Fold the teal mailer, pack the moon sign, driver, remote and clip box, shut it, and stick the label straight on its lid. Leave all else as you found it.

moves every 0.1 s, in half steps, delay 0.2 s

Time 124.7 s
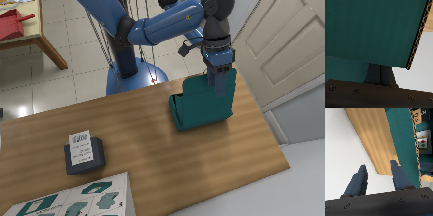C569 R548609306521583448489554583050e475605360 L576647315529519406595502530006e514627436

R494516531508494512500
R492524534508500504500
R491532530508500502500
R495542521511500502500 L502504499
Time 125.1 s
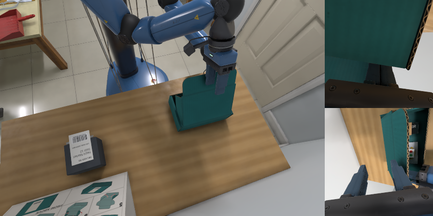C569 R548612310514588454475548584050e477604361 L576647315529519406595502530006e514627436

R496552512512500504500
R499556498512500504500
R504556485511500502496
R507546478508500502500
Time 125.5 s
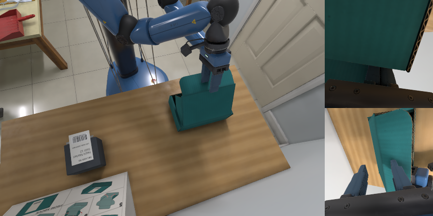C569 R546621315512592461474540588050e474606361 L576647315530518406595503531006e514627436

R506538477506500501489
R507542474503502501500
R509546470503502501481
R509546467
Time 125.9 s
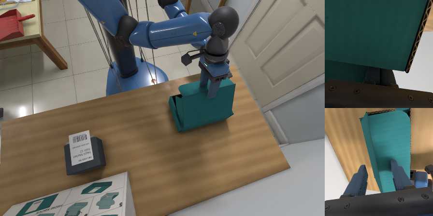C569 R547625313510594468473533590051e475604358 L576647315531517406595502531006e514626435

R510546464498504497480
R508526480
R502514496499502498500
hold
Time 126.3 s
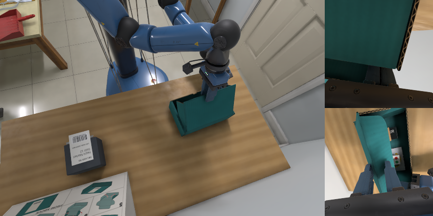C569 R548631309509595471473530591025e475604357 L577647315532518407595499533007e514627435

R500508500497502499497
R501508497497502499496
hold
R500506500502500499500
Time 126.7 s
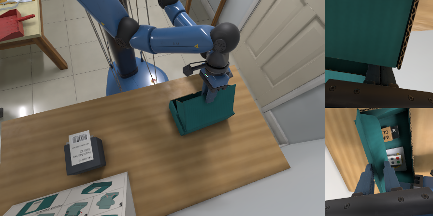C569 R548631309509595470473531591023e475604357 L577647315532518407595500532007e514627436

hold
hold
R500500500500500500500 L500500500500500500500
hold
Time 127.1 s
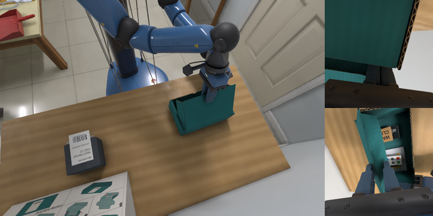C569 R548631309509595470473531591022e475604357 L577647315532518407595500532007e514627436

hold
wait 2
R502504499502502499503 L500502500499502506516
R503508498 L498504508498504508500
R503510498 L489498541
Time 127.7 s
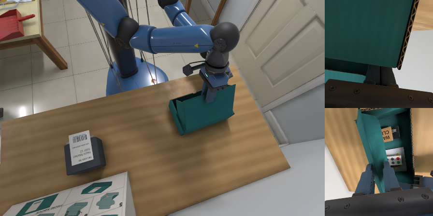C569 R548631309509595470473531591022e475604357 L577647315532518407595499532006e514627435

L478490575
L481476590
R498504501497502499497 L493464587
R498512508488502496500 L514454575
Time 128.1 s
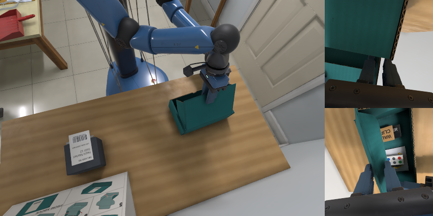C569 R549632309509595471473531591026e475604357 L575647323530519407595502531022e509626442

R497520517476500492500 L532446565
R493528522467500491500 L541442564
R494530523466500489500 L538446561
R495532521466500489500 L525466537
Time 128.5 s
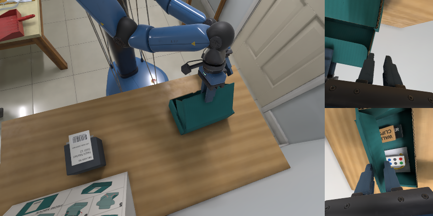C569 R548635311512590458475543587024e469610364 L578636342530519406595503531022e499625449

R495532518466500489500 L509488511
R496532515467500491500
R497532514470500491500
R498530511472500490500 L502500499
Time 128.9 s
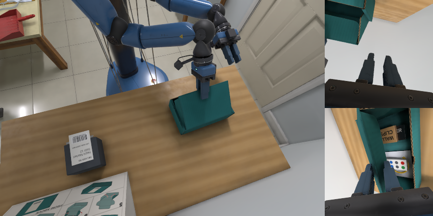C569 R547640315518577439479564574024e462616371 L582630349530519406595503531022e498625448

R498528508474500491500
R499520506481500493500
R501514504491500497507
R499510506509500503500
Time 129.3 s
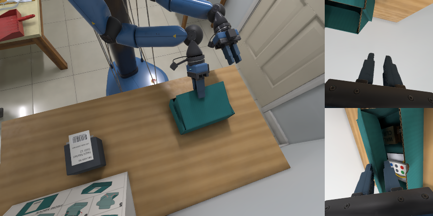C569 R546647318523559423484581557024e454620376 L582630349530519406595503531022e498625447

R497506507527500508516
R497504509536500510500
R497502509536500510511
R496502512534500508500
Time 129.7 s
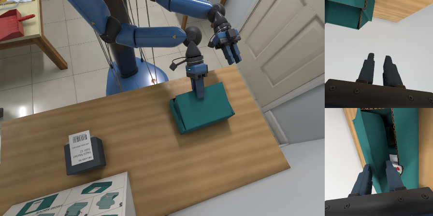C569 R546648319521565427482576562039e455620375 L582630349530519406595503531022e498625447

R496504515532500508506
R496502515527500508500
R497502514524500508500
R498502508
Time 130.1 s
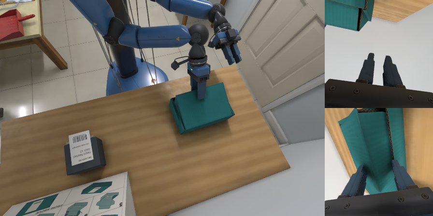C569 R545649321517582446477557579056e459617372 L582630349530519406595503531022e498625447

R499504503
R499514506
R498526508
R497530509
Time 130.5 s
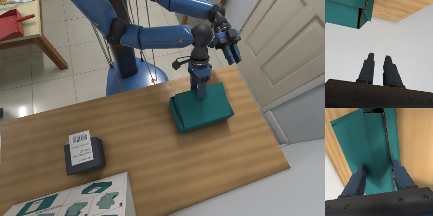C569 R545649323514588454475547584056e461616370 L582630349530519406595503531022e498625447

R497528507
R498526504
R498524504
R499518503
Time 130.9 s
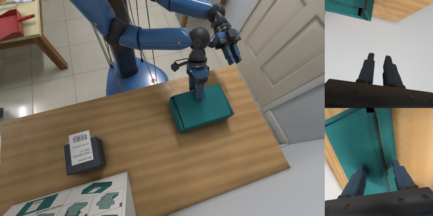C569 R544655325514588454475548584056e460617371 L582630349530519406595503531022e498625447

R501510502
R500506500503500501500
hold
hold
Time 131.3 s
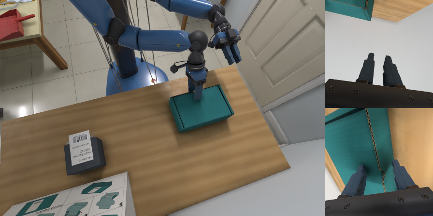C569 R544658325514588454476548584056e459617371 L582630349530519406595503531022e498625447

hold
hold
R497460499 L514482467510510493500
R491418497500500500500 L525468440518516488500
R466422482495496496500 L519476456513510491500
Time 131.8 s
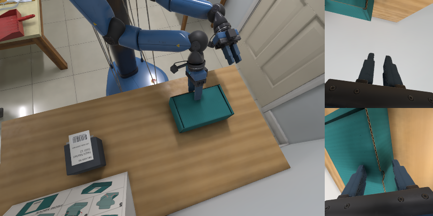C569 R544658325514588454476548584056e459617371 L582630349530519406595503531022e498625448

R433448468488492493500
R409460462483486492500 L497496499
R404462461479482490500
R407464459476482490500
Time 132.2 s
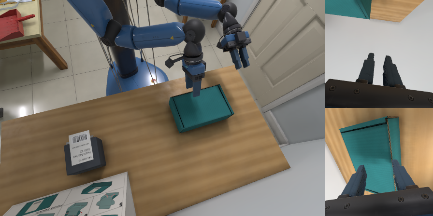C569 R537644322517586452474551582056e454620372 L586626340524526406597495523022e508626441

R417466459477484491500
R449478474485490496500
R483492490
R499498498497500499500
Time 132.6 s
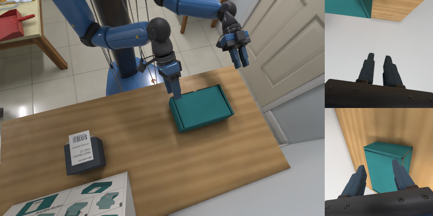C569 R515635312531575442468566568056e430626377 L585625340524525406597495523022e508626441

hold
hold
hold
hold
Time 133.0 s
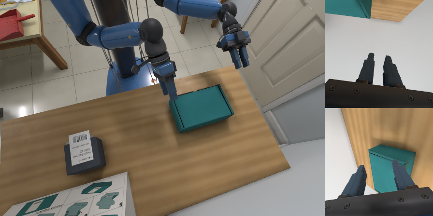C569 R514635312532574441468568566056e430626377 L585625341524525406597495524022e508626441

R499500498
hold
R499502498
hold
hold
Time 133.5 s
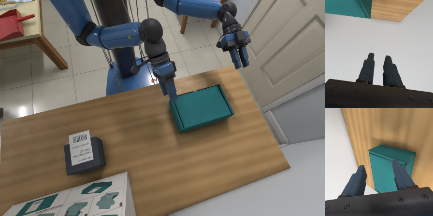C569 R514635312532574440468568566056e430626377 L585625340524525406597495524022e508626441

hold
B499502500
B498509500
R501498502 B496520501
B493529501
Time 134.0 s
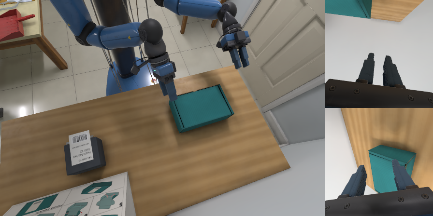C569 R514635312532574441468568566056e430626377 L585625341524525406597495524022e508626442

B491536502
B490541502
L501500504500502500500 B490544502
B490544501
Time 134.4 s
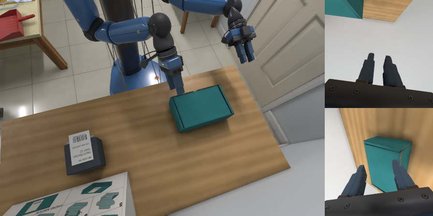C569 R525635322532574441467568566056e442626389 L596625351525525406597495524022e520626454

B491541501
B492536502
B493529502
L498498497 B495520501
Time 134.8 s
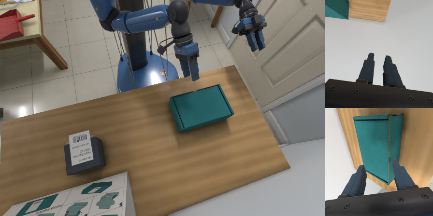C569 R538635335532574441467568566056e453626399 L609625364524525406597495523022e530626464

B497510500
hold
hold
hold
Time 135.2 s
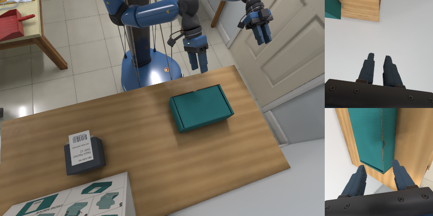C569 R545635342532574441467568566056e460626406 L616625372524525406597495524022e537626471

hold
hold
R501500502
R500510500e500510500 L500508500e500510500
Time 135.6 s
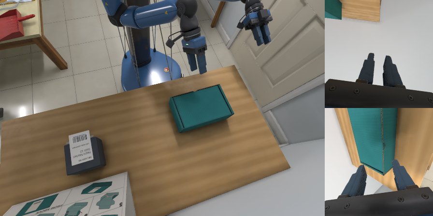C569 R544635341533574441467567566056e459626406 L615625371524526406597494524022e537626471

R497524499e500524500 L499524498e500524500
R499538498e500536500 L499538498e500536500
R500548500e497540502 L500548500e498540501
R501548502e497540502 L500548500e498540501
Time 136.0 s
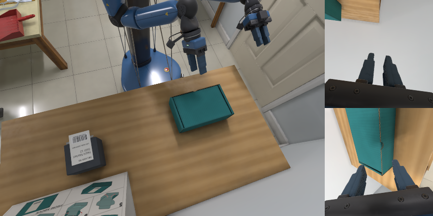C569 R545638342533574441467568566056e459628406 L616628372524525406597495524022e537629471

R501542502e498540501 L500544500e498540501
R500538500e500540500 L498538501e500540500
R499538498e500540500 L498538501e500540500
R499540498e500540500 L500540500e500540500
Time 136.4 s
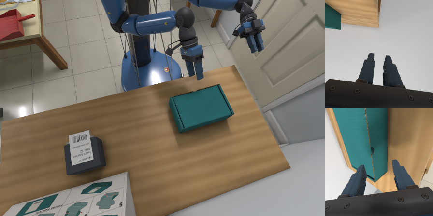C569 R545648342533574441467568566056e459637407 L616638371524525406597495524022e537638471

R500540500e500540500 L500540500e500540500
R501534502e502540499 L500534500e502540499
R501522502e506538498 L500524500e503540498
R500510500
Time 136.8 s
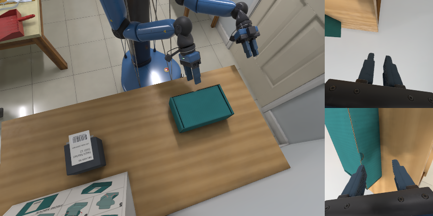C569 R545657341533574441467568566056e459646407 L615647371524525406597495524022e537647471

hold
hold
R498500501
hold
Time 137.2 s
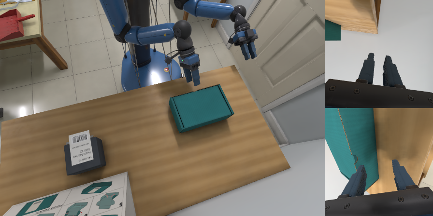C569 R545660342533574441467568566056e460651406 L615650371524525406597495524022e537652471

R492498496500500500495 L498500497502502499495
R459488479497500499500 L485496481512512492500
R427478463493500497490 L474494465520520487489
R412476455493500497500 L468492459523522484500
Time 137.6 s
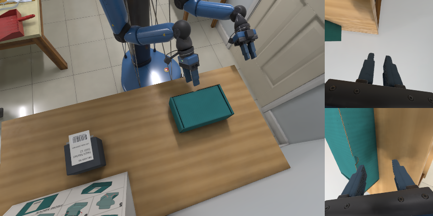C569 R541659340533573440467568565056e457651407 L614650370521528407598491520022e538652470

R411474454493502497491 L467492457523522484489
R414474454492502498500 L470492460523522484500
R415476456492502498496 L472494461524524486500
R415476456493502497500 L469494461524524486500
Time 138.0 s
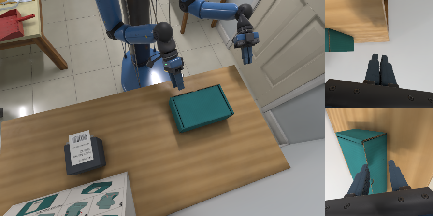C569 R522653329534569436469572562041e448652412 L607648360510543410597478501007e546651464

R414474454491502497496 L469492461523524484493
R413476453491502497500 L469492461523524484500
R413476453491502497500 L470494462524524486500
R414478451491502497500 L472494461524524486500
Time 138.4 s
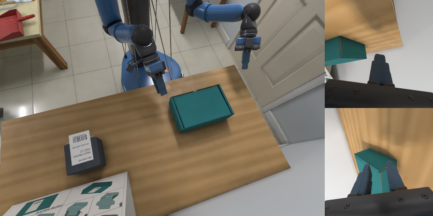C569 R503648319535564432471577557033e446651418 L600647352500558418592469478000e554650453

R416480453491502494497 L472492461523522484500
R414480451488502493500 L472490461523522484500
R413482450487504492500 L471492464523524484500
R413484450486504493500 L471492464523524484500
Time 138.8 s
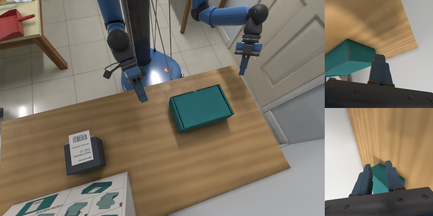C569 R486644310537559428475581553030e448651419 L595646344495570429584465459000e559647444

R411484454483504492500 L473492463523524484500
R409484458480506492500 L473492463523522484500
R407484461477508491500 L473490463523522484500
R404484468474510491500 L473488463524524486500
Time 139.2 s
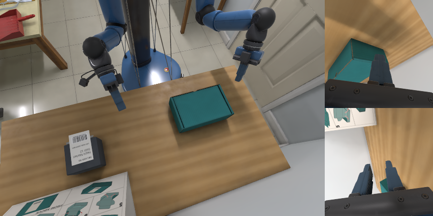C569 R464640298539545420482589542030e451652415 L588644335493584446569465436000e562639426

R402484472473510492500 L474490465524524486500
R401486475472510490500 L474490465523522484500
R401486478469512490500 L474490465523522484500
R399486479470512491500 L474490465523524484500
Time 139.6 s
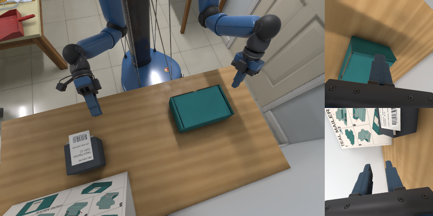C569 R445637292536528411490596526030e451652413 L583642328494592462554471421000e562632415

R409486479473512492500 L475488463522524486500
R446490488482508495500 L475488463522522486500
L479488468522520486500
L486492483513512491500
